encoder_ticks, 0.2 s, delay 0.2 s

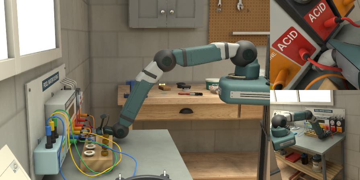R joints -19 88 65 -53 91, 773 283 27, 55 83 -14, 82 -56 -12, 5, tips 15 32 124, 16 61 125, 6 44 73. Torso joints 757. Base. Camera 167 1483 463, 24 -96 -17, -97 -24 0
1830,3049,2789,1449,3083,5,15,32,124,16,61,125,6,44,73,757,0,0,2048

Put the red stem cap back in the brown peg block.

1827,3056,2770,1461,3083,0,16,38,123,17,54,123,6,43,71,758,0,0,2048
